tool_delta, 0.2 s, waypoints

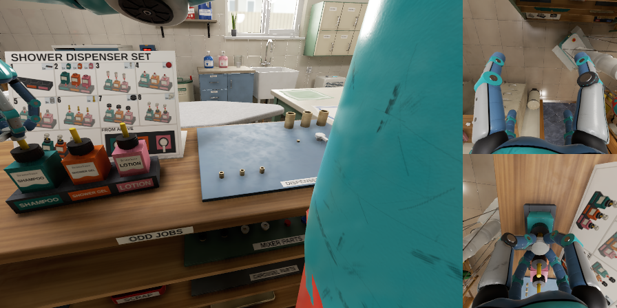R -383 127 296, 0 100 0, 45 0 89, 23, tips 0 -17 122, 17 0 122, 0 20 122, -20 0 122. L -456 -42 -141, 0 100 0, 53 0 85, 126, tips 0 73 123, 73 0 123, 0 -73 123, -73 0 123. Base. Head -58 31. Camera 281, 0 52 86, 100 0 0

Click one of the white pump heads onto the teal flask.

R500500501500500500485t500520488i472500482m497471481r529500483 L500500500 B500500500
